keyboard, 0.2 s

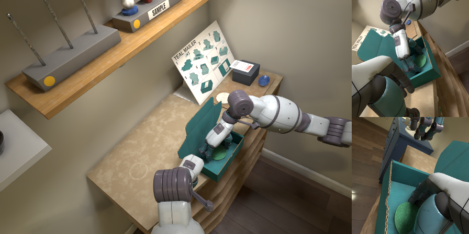R 66 838 522, 0 100 2, -89 1 -45, 74, tips 22 11 153, 30 105 155, 6 106 155. L -56 721 337, -19 98 7, -40 -1 -92, 35, tips 21 -31 153, 30 -86 155, 6 -86 155. Base. Camera 1722, -11 74 66, 99 14 0

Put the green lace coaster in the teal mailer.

R> z3 thumb -1 -10 0 index 1 7 0 middle 0 6 0
